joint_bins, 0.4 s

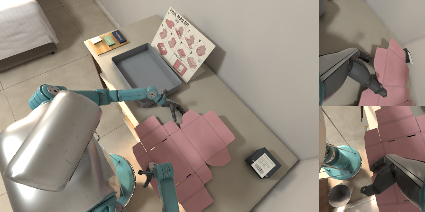R joints 34 50 -50 135 62 -97 31, 252 -189 811, -58 -23 -78, 57 57 -59, 64, tips 15 8 124, 21 86 126, 4 86 125. L joints 44 13 -36 72 72 -46 65, 594 -28 856, -10 -98 -14, -82 0 57, 96, tips 15 12 123, 21 -106 124, 4 -106 126. Torso joints 263. Base. Camera 200 -229 1767, 33 32 -89, 81 -57 9

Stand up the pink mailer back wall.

144 128 138 139 145 114 131 210 128 120 128 128 136 128 128 136 128 129 125 126 127 124 129 131 255 128 128 128 128 128 128 128 128 128 128 128 128 128
